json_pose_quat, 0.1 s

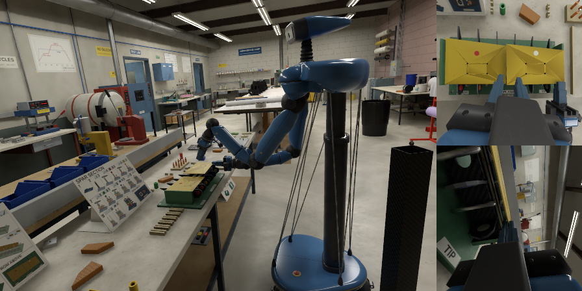R 630 -44 882, 100 8 0, -1 0 100, 2. L 631 153 989, 47 -4 -88, -8 -100 0, 26. Base. Camera -33 1493 1434, 36 -90 -25, -93 -35 -9
{"right": {"position": [0.630, -0.044, 0.882], "rotation": [0.481, 0.477, 0.519, 0.521], "gripper": 0.002}, "left": {"position": [0.631, 0.153, 0.989], "rotation": [0.011, 0.970, -0.038, 0.241], "gripper": 0.026}, "base": [0.000, 0.000, 0.000]}

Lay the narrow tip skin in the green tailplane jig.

{"right": {"position": [0.630, -0.044, 0.872], "rotation": [0.484, 0.481, 0.513, 0.520], "gripper": 0.000}}
